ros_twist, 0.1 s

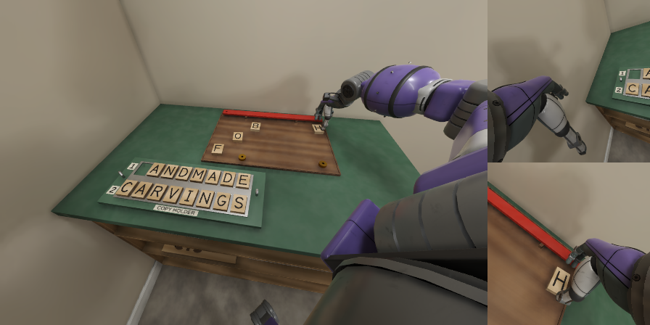R 403 -699 50, 0 0 -100, 73 -68 0, 62, tips 15 8 124, 24 85 125, 6 85 125, -10 40 66. L 525 251 247, 0 0 -100, -100 0 0, 96, tips 15 12 123, 21 -106 124, 4 -106 125, -13 -107 122. Base. Head -40 47. Camera 152 -51 447, 52 -44 -73, -64 -76 0

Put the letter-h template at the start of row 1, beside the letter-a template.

right_twist: {linear: {x: 0.002, y: 0.010, z: -0.026}, angular: {x: 0.00, y: 0.00, z: -0.04}}
right_gripper: {position: 0.062}
right_thumb: {thumb_x: 0.000, thumb_y: 0.000, thumb_z: 0.000}
right_index: {index_x: 0.000, index_y: 0.000, index_z: 0.000}
right_middle: {middle_x: 0.000, middle_y: 0.000, middle_z: 0.000}
right_ring: {ring_x: 0.000, ring_y: 0.000, ring_z: 0.000}
left_twist: {linear: {x: 0.000, y: 0.000, z: 0.000}, angular: {x: 0.00, y: 0.00, z: 0.00}}
left_gripper: {position: 0.096}
left_thumb: {thumb_x: 0.000, thumb_y: 0.000, thumb_z: 0.000}
left_index: {index_x: 0.000, index_y: 0.000, index_z: 0.000}
left_middle: {middle_x: 0.000, middle_y: 0.000, middle_z: 0.000}
left_ring: {ring_x: 0.000, ring_y: 0.000, ring_z: 0.000}
cmd_vel: {linear: {x: 0.000, y: 0.000}, angular: {z: 0.00}}
head: {pan: 0.00, tilt: 0.00}
